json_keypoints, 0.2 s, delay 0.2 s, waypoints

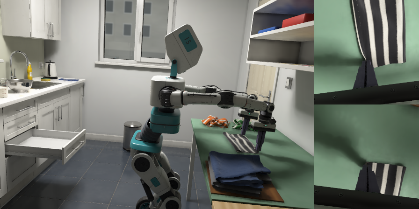R 615 -161 828, -5 0 -100, -100 -3 5, 2. L 605 140 826, -12 -1 -99, -99 -3 12, 2. Base. Camera 61 -1625 1353, -5 98 -20, 100 6 7
{"right": {"points": [620.9, -160.7, 948.0, 626.1, -160.3, 827.6, 604.0, -161.0, 828.7]}, "left": {"points": [619.3, 141.1, 945.3, 594.4, 140.1, 827.4, 616.3, 140.7, 824.8]}, "base": [0.0, 0.0, 0.000]}

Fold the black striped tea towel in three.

{"right": {"points": [625.2, -159.5, 948.1, 641.1, -159.5, 827.8, 605.0, -160.7, 828.5]}, "left": {"points": [625.5, 142.1, 943.5, 594.5, 140.4, 826.1, 632.2, 141.4, 822.2]}, "base": [-0.6, 0.0, 0.000]}
